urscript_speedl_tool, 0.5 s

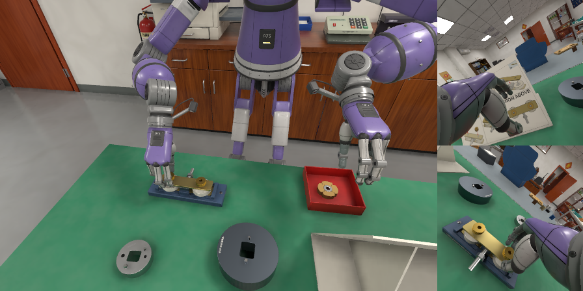R -158 472 436, -2 100 1, -9 1 -100, 35, tips 14 22 125, 24 72 126, 6 71 126, -10 40 65. L 259 362 333, -7 91 -41, -2 41 91, 66, tips 15 -6 124, 24 -87 126, 6 -87 125, -10 -40 66. Base. Camera 534, -3 65 76, 100 5 0

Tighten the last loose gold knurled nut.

speedl(in_tool([-0.002, -0.002, 0.000, 0.00, -0.01, -1.75]), a=5) # right
rq_move(162) # right
set_thumb([0.000, 0.000, 0.000]) # right
set_index([0.000, 0.000, 0.000]) # right
set_middle([0.000, 0.000, 0.000]) # right
set_ring([0.000, 0.000, 0.002]) # right
speedl(in_tool([0.000, 0.000, 0.000, 0.00, 0.00, 0.00]), a=5) # left
rq_move(79) # left
set_thumb([0.000, 0.000, 0.000]) # left
set_index([0.000, 0.000, 0.000]) # left
set_middle([0.000, 0.000, 0.000]) # left
set_ring([0.000, 0.000, 0.000]) # left
set_base([0.000, 0.000, 0.000])
